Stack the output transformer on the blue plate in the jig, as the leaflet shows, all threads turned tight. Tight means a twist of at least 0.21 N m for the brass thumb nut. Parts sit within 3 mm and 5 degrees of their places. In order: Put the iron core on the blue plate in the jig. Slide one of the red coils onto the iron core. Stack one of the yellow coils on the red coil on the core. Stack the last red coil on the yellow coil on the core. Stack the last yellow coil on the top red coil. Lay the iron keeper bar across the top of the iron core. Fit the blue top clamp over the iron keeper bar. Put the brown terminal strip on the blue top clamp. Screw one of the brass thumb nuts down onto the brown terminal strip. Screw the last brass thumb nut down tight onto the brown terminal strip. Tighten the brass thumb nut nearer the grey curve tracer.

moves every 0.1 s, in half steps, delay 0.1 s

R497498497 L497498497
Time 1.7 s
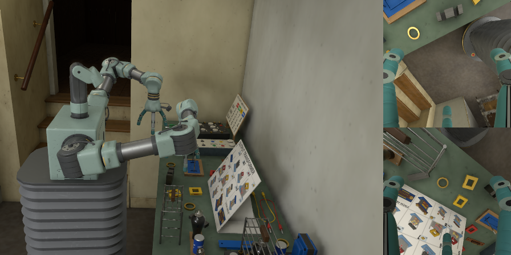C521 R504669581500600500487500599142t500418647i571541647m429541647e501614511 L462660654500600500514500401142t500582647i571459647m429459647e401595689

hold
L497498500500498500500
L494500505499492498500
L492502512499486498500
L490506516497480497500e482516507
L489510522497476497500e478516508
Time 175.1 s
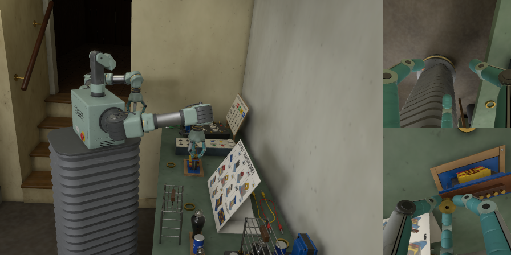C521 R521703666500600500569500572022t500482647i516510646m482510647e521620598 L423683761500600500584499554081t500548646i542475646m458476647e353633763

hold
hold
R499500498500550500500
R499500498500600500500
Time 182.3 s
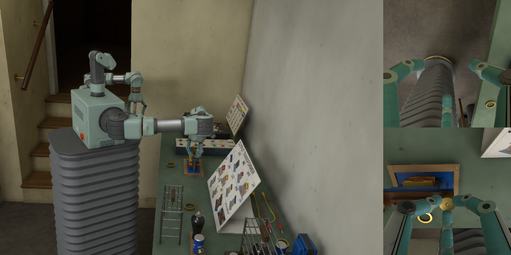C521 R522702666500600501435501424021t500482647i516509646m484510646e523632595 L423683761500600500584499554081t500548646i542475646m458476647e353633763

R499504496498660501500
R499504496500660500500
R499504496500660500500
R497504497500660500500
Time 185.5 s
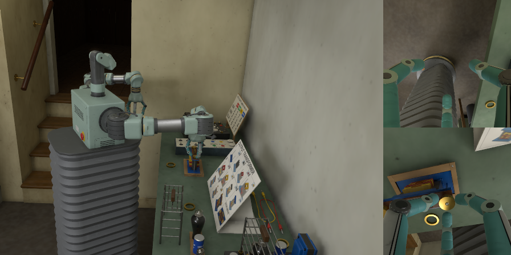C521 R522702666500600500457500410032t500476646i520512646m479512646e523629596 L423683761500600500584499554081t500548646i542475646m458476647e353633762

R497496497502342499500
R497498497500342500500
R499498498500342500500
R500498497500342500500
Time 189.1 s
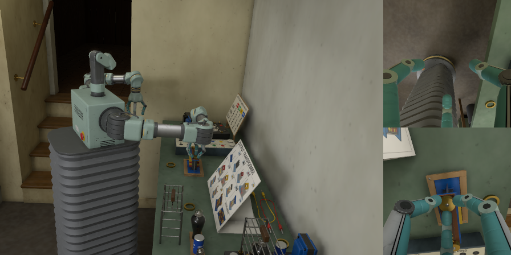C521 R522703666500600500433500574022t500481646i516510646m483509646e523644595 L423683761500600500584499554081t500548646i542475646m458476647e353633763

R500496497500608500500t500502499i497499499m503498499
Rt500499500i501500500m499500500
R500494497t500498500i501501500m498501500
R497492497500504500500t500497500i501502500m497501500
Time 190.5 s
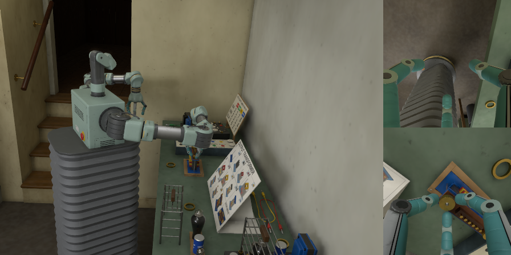C521 R522702666500600500455500589031t500476646i520512646m479512647e523643595 L423683761500600500584499554081t500548646i542475646m458476647e353633762

R499496496500344500500
R499498496501342502500
R497498497500342500500
R499498498501342502500
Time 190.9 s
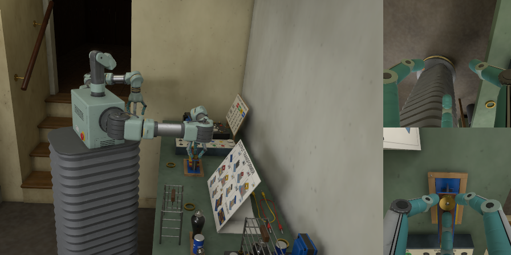C521 R522702665500600500402500522031t500476646i520512646m479512646e523637595 L423683761500600500584499554081t500548646i542475646m458476647e353633762

R499498498500342500500
R500496497500344500500
R499498496500344500500
R499496496500344500500
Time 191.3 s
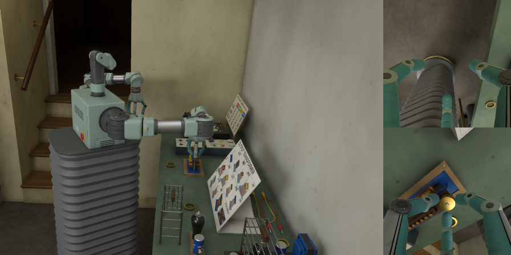C521 R522702666500600500416500446031t500476646i520512646m479512646e523633596 L423683761500600500584499554081t500548646i542475646m458476647e353633762

R497498497500342500500
R499498498501342502500
R499498498501342502500
R500498497501342502500
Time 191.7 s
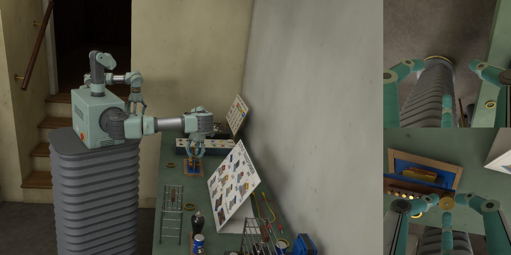C521 R522702666500600500489500401031t500476646i520512646m479512646e523628596 L423683761500600500584499554081t500548646i542475646m458476647e353633762

R500496497500342500500
R499496496500342500500
R499496496500344500500
R499498496500344500500
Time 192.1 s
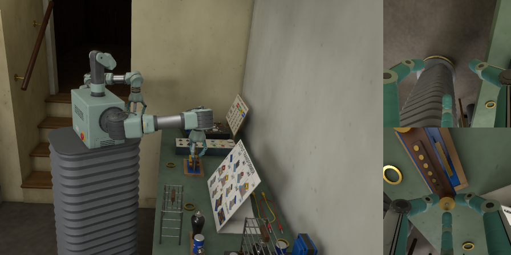C521 R522702666500600499578500438031t500476646i520512646m479512646e522623598 L423683761500600500584499554081t500548646i542475646m458476647e353633762

R497498497500344500500
R499498498500342500500
R499498498501342502500
R500498497501350502500t500504500i497498500m503498500
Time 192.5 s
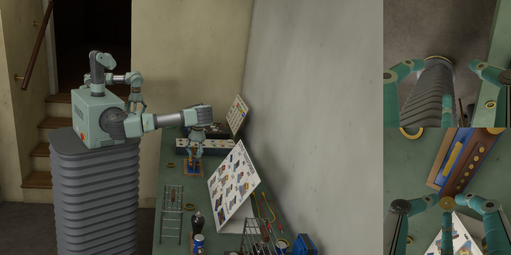C521 R522702666500600499599500511031t500476646i520512646m479512646e521621599 L423683761500600500584499554081t500548646i542475646m458476647e353633762

R500502497501392502500i496498500m504498500
R499506496500448500500t500504500
R497506497500530500500t500504500i496498500m504498500
R499504496500594500500t500499500i501500500m504498500
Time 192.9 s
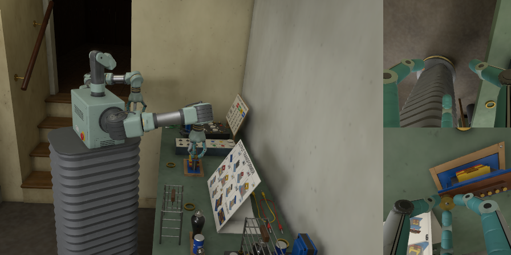C521 R522703666500600500571500571024t500480646i517510646m483510646e521619599 L423683761500600500584499554081t500548646i542475646m458476647e353633762

R499502496500636500500t500502499i497498499m503498499
R500502497500654500500t500506497i493497496m507495496
R499502496500660500500t500510496i488495495m509492494
R499502496500660500500
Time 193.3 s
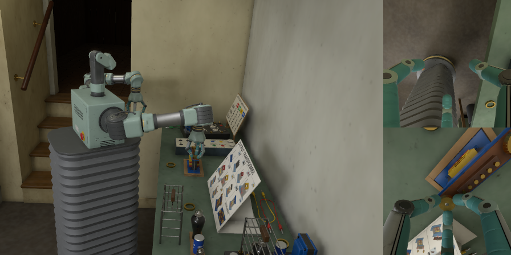C521 R522703666500600500598500518023t500480646i518509646m484510646e522621598 L423683761500600500584499554081t500548646i542475646m458476647e353633763

R499502496500660500500t500508497i489496496
R499502496500660500500e504536499
R499502496500660500500
R499502496500660500500
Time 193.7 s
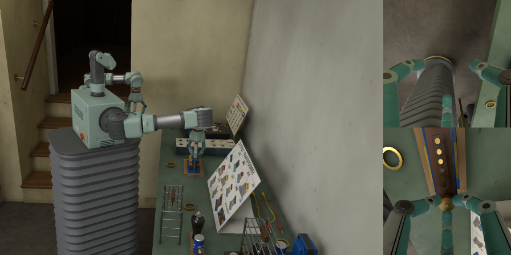C521 R522703666500600500568500426021t500481646i516509646m484509646e522626597 L423683761500600500584499554081t500548646i542475646m458476647e353633763

R499502496500660500500t500507497i492497496m507494496
R499502496500660500500
R499502496500660500500
R499502496500660500500
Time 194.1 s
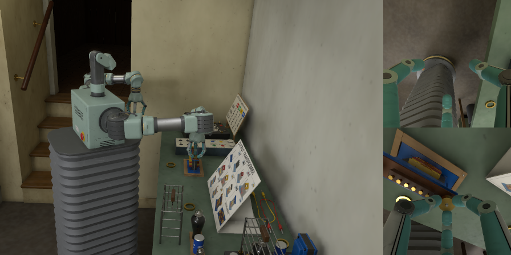C521 R522703666500600500485500401022t500481646i516509646m483509646e523630596 L423683761500600500584499554081t500548646i542475646m458476647e353633763

R499500496500660500500
R499500496500662500500
R500500497500662500500
R500502497500660500500t500504498i495498498m505495497
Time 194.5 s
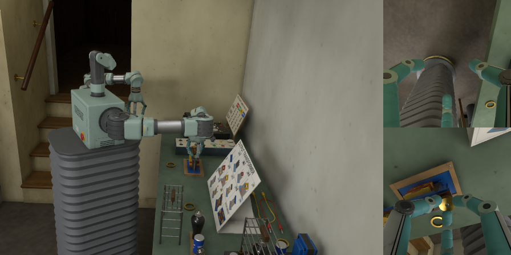C521 R522703666500600500413500450022t500481646i516509645m483509646e523635595 L423683761500600500584499554081t500548646i542475646m458476647e353633763

R500502497500660500500
R500500497500660500500
R500500497500660500500
R500500497500660500500
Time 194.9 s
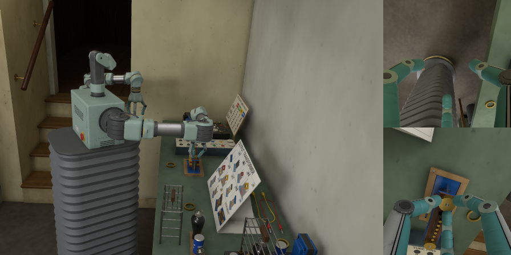C521 R522703666500600500407500536022t500481646i516510646m483509646e523640595 L423683761500600500584499554081t500548646i542475646m458476647e353633763

R500500497500660500500
R500500497500652500500t500504499i496498499m504497499
R500498497500612500500t500501500i499499500m501499500
Rt500499500i500501500m499500500
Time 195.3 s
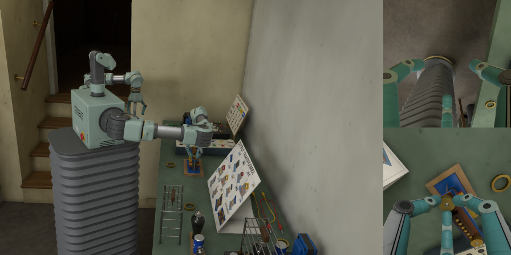C521 R522703666500600500468500595023t500481646i517509646m483510646e522646595 L423683761500600500584499554081t500548646i542475646m458476647e353633763

R499494496t500498500i501501500m498501500
R499494496500498500500i501502499
R499492496500454500500
R499494496500406500500
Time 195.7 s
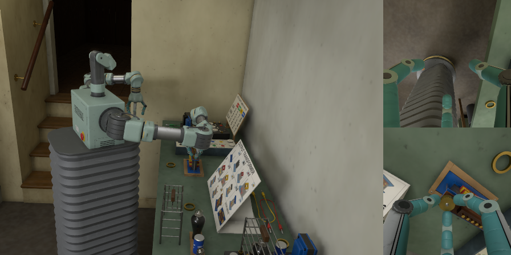C521 R522703666500600500483500599027t500479646i518511646m482511646e522646595 L423683761500600500584499554081t500548646i542475646m458476647e353633763

R500496497500370500500t500499500i502501501m499500500
R500496497500354500500t500498500m498501500
R500498497500350500500
R497498497501348502500
